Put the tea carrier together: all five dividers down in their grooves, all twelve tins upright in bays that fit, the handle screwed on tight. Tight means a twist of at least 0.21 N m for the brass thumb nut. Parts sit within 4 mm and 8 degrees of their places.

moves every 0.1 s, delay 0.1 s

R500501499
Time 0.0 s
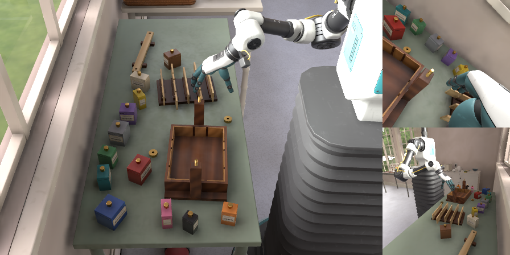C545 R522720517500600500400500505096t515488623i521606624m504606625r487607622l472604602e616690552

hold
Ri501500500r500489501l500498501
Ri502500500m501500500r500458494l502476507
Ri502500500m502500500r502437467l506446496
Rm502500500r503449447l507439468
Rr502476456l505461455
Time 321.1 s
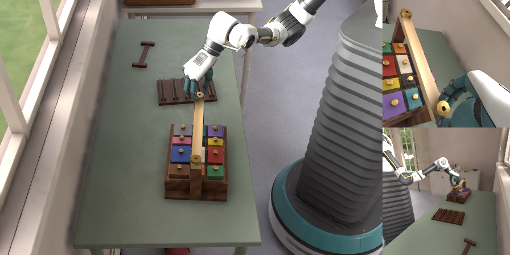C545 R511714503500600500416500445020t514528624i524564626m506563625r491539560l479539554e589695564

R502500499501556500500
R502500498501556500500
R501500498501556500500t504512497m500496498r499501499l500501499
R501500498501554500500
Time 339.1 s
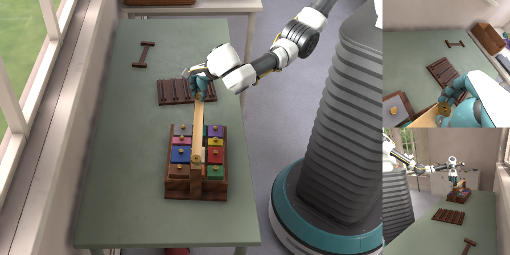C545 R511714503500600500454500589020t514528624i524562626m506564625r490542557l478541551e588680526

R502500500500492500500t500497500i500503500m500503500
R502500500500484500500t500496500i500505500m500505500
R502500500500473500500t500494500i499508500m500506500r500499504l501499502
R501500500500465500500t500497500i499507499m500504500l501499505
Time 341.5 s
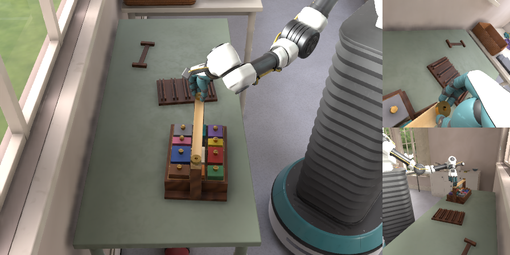C545 R511715503500600500453500588020t514529624i524563625m505564625r490541557l478541551e588680526

Rt504525491i498488496r499501499
Rr500502499
Ri497487495
Rt504526490
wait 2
Rt502513496i499493498m500494498
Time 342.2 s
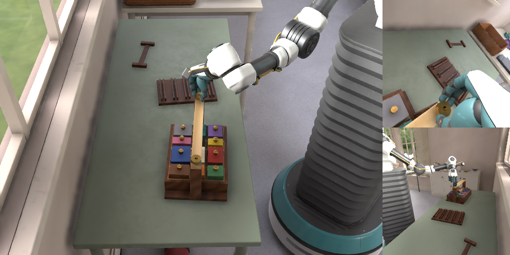C545 R511715503500600500453500588020t514530624i523564625m505564625r490543556l478542551e588680526

R501498501500499501500t500499500i500499500m500499500
R501498501500493501500t500498500i500502500m500502500
R502499500500485500500t500496500i500504500m500504500
R502500500500473500500t500497500i500505500m500505500
R502501500500465500500m500503500
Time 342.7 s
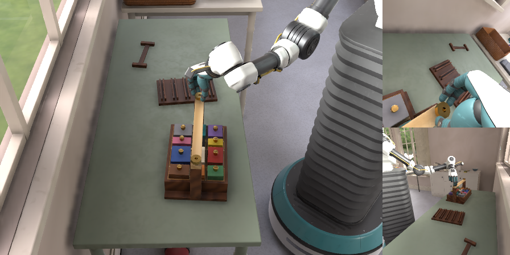C545 R511714503500600500445500584025t514526624i524566625m505567625r490543556l478542551e589682528

R502501501500467500500r500498503l501498502
R502501500500476500500t501506500i500495500m501495500r500497510l501497509
R501501500500487500500t501505500i500495500
R501501500500496500500t501505500i500495500m501495500
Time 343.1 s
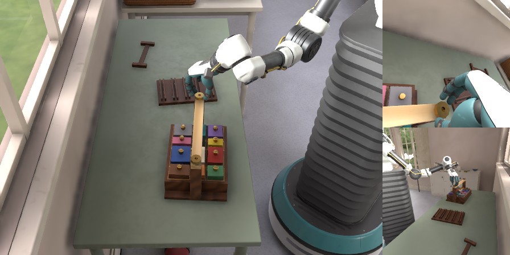C545 R511714503500600500418500557031t514524624i524569625m505569625r490542558l479541552e594690536

Rt501499500m500495500
R501500500500502501500i499500500m500497500
R501500500500502501500t501511497i499495498m500495498r500500499l500500499
R502501499500503500500t502523493i499490497m500492496r500500497l500500497
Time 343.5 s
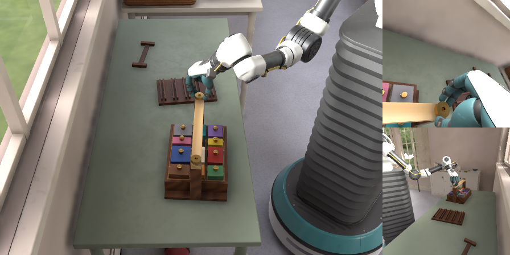C545 R511714503500600500415500552024t515525625i524565626m506564626r490540566l479539560e594691536

R502500500500508500500t502523493i499490497m500492496l501500497
R501500500500515500500t503521494r500500497
R501500500500519500500m499491496r500500497l501501497
R501500500500519500500t504521494i498490497
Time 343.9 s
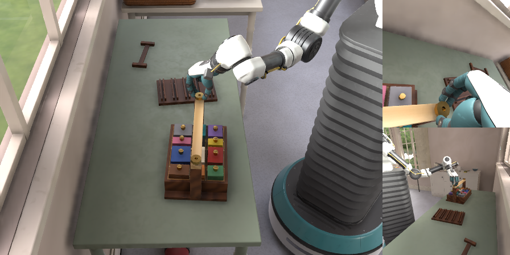C545 R511714503500600500421500561021t513528624i524563625m507563625r490540563l479539557e593689534

R501500500500519500500t505523493m499490496r500500497l500500498
R501500500500520500500t505523492i498489496r500501497l500500498
R501500500500520500500t505525491i499488496m500489495l500500498
R501500500500518500500t505527490i498487496m500488495r500501498l500501498
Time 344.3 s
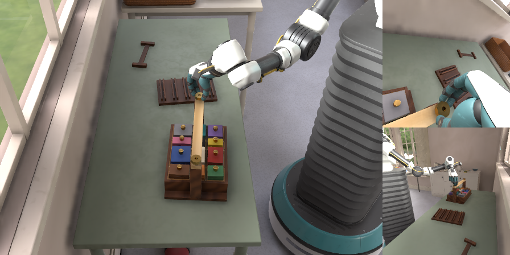C545 R511714503500600500439500579020t514528624i523563625m506563625r490540559l479539554e590684529

R501500500500512500500r500501498l500501498
Rt506527490m500487494
Ri498486495r499501499l500501499
hold
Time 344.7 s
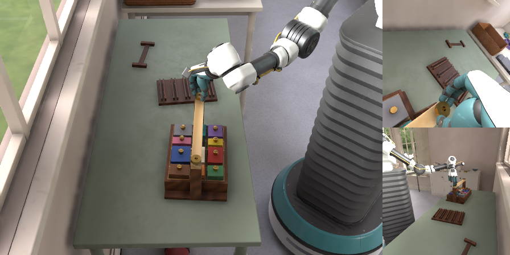C545 R511714503500600500454500589020t513529624i523563625m506563625r490542557l478540552e588680526

hold
Rt503514496i499493498m499493497
R501500500500498500500t499500500i499500500m499500500r501500500
R501500500500492500500t500498500i500502500m500502500
R501500500500484500500t500496500i500504500m501504500
R501500500500472500500t501496500i500506500m501506500r500499502l500499501
